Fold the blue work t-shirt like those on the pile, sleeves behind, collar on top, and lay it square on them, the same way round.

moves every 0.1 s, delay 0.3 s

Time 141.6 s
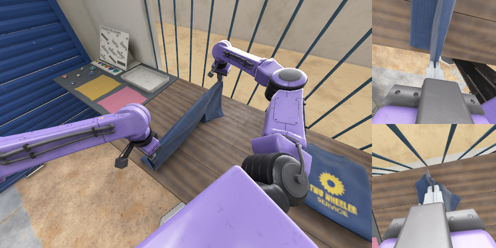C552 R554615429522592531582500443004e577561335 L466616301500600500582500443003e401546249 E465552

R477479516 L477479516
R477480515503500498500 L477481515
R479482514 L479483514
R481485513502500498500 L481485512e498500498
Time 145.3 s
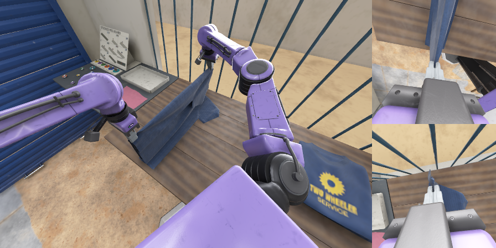C552 R539602439525590537582501443004e555558341 L451603311499600501582501443003e399544245 E465552

R517517488500500502500 L517517488501500501500
R517517487500500503500e532509492 L517518487
R517518487 L518517488501500501500
R517517487499500503500 L518518487501500501500
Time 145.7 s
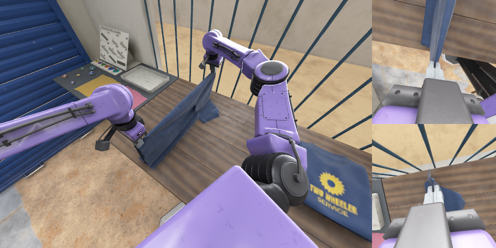C552 R544607435523590536582502443004e565558339 L456608308498600501582503443003e399545247 E465552

R517518488 L517518488501500502500e505504507
R517518488500500503500 L516519488
R517519488501499504500 L516519488501500502500
R517519488501499505500 L517520488501500502500
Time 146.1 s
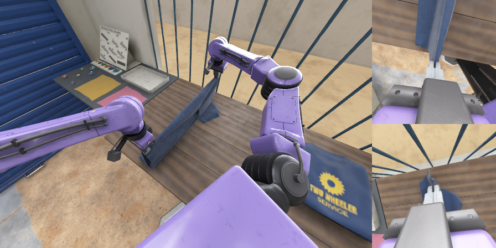C552 R550613431520591536582505443004e577561336 L462615304496600503582505444003e401545249 E465552

R517520488501499505500 L518520487502500502500
R516520488501500504500 L517520488
R516520488501500504500 L516520488502500502500e509505510
R516520489501500504500 L516520488
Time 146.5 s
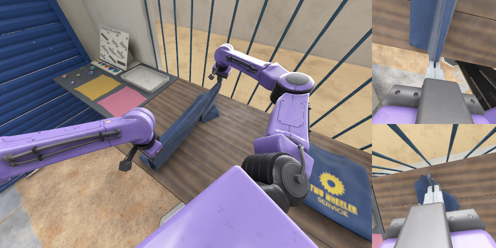C552 R555619427516592537582509444004e583563333 L467620300494600504582507444003e403546251 E465552

R516520489500500505500 L516520488501500502500
R517521488500500505500 L517520488501500502500
R517521488501500505500 L517521488501500502500
R517521488501500505500 L516521488502500502500
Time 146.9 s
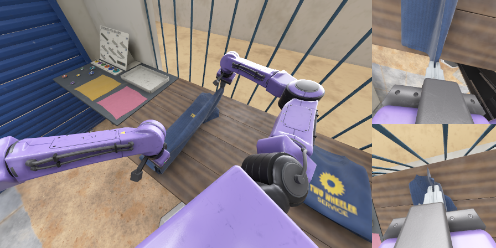C552 R561625424512592538582513444004e591567328 L473627296492600505582510444003e406547254 E465552

R516521488501500505500 L516521488
R516521488501500505500 L516520488502500502500e515507511
R516520488501499505500 L516520488
R517520489502499506500 L517520488501500502500
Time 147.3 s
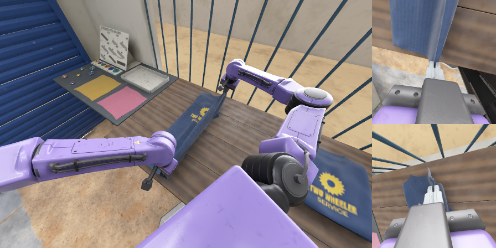C552 R566632420506592539581518444004e597571324 L478634293490599507582512444003e411548258 E465552

R517520489502499507500 L517520489501500502500
R517520489502500507500 L517521489502500502500
R516520488502499507500 L516521488502500502500
R516520488502499507500 L516520488
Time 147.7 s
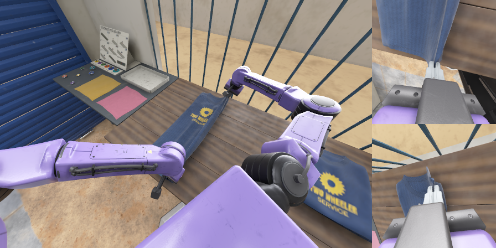C552 R572640416500592540580524445004e603575317 L484641289487599508582515444003e418551262 E465552

R516520489502499507500 L515520488501500502500e520510510
R515519490502500506500 L515518489
R514517491502500505500 L514517491
R512515491502500505500 L511515492
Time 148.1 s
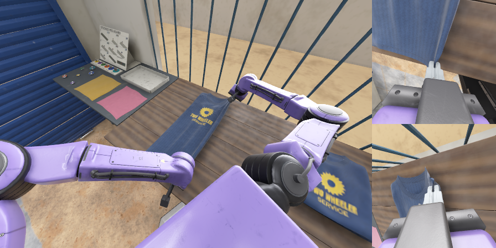C552 R577646412492590542578532446004e607579311 L489648285485598510581518445003e425552266 E465552

R510513492503500504500 L509513493
R507510494503500504500 L508511494
R505508495 L507508495
R504506497501500502500 L505506496
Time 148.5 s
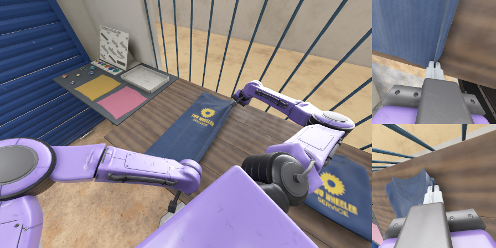C552 R581651410488589544576537447004e609580308 L493652282484598510581519445003e429555268 E465552

R503504498
L501502499
hold
hold
